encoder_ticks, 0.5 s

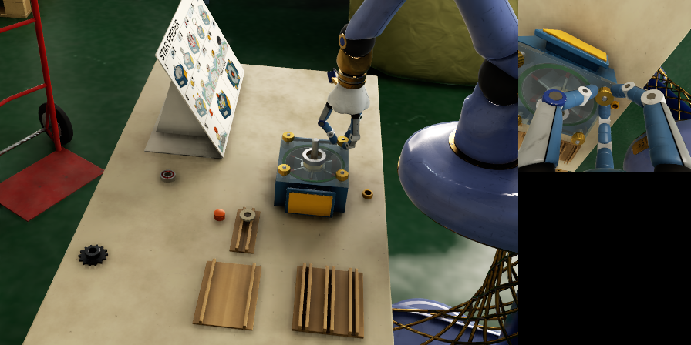R joints -45 30 -52 138 49 33 124, 364 -7 97, 0 1 -100, -99 -14 0, 21, tips 0 -19 145, 16 9 144, -15 9 145. Torso joints 590. Base. Camera 187 1270 980, 22 -76 -61, -95 -31 4
1537,2393,1453,3616,2608,2420,3463,21,0,-19,145,16,9,144,-15,9,145,590,0,0,2048

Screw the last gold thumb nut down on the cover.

1477,2440,1381,3615,2674,2465,3693,6,0,-6,139,1,0,136,0,-2,136,590,0,0,2048
